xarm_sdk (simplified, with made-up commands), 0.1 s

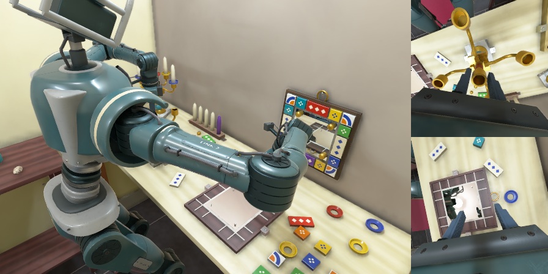R 417 -333 151, 0 42 -91, 100 0 0, 67. L 303 143 219, 0 0 -100, 50 86 0, 37. Base. Camera -180 -712 707, 57 63 -53, 75 -66 1
right.set_servo_cartesian([417.0, -333.4, 151.2, -179.8, -24.7, 89.8])
right.set_gripper_position(517)
left.set_servo_cartesian([303.1, 143.4, 219.0, -179.8, 0.0, 149.7])
left.set_gripper_position(282)
base.move(0.0, 0.0, 0.0)

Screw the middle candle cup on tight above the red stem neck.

right.set_servo_cartesian([417.1, -333.5, 151.8, -179.8, -24.7, 89.8])
left.set_servo_cartesian([303.1, 143.2, 220.1, -179.6, -0.1, 177.4])
